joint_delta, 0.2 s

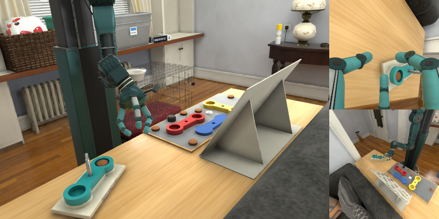R joints 36 -7 128 33 -95 51, 427 -175 106, 63 -43 -65, -18 -89 42, 49, tips 0 -33 153, 28 16 152, -28 16 152. Torso joints 632. Base. Camera 1026 -680 490, -63 67 -38, 74 67 -5

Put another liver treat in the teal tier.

R387455534472529533501t500500500i500500500m500500500
